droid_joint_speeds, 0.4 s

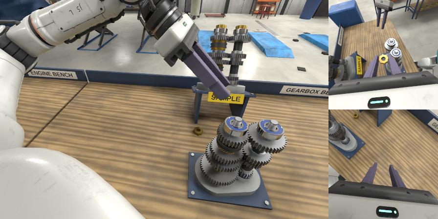R joints 96 42 -86 77 -74 76 -31, 593 -173 145, 19 41 -89, 91 -41 0, 46. L joints 101 69 -75 116 -62 66 -17, 447 150 267, 30 -67 -68, -91 -40 -1, 34. Torso joints 318. Base. Head 40 40. Camera 135 55 457, 58 49 -64, 65 -76 0

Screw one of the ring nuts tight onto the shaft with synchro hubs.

[0.00, 0.00, 0.00, 0.00, 0.00, 0.00, 0.00, 0.64, 0.12, -0.22, -0.09, 0.21, 0.00, -0.13, 0.20, 0.81, -0.001, 0.000, 0.000, 0.000, 0.00, 0.00]
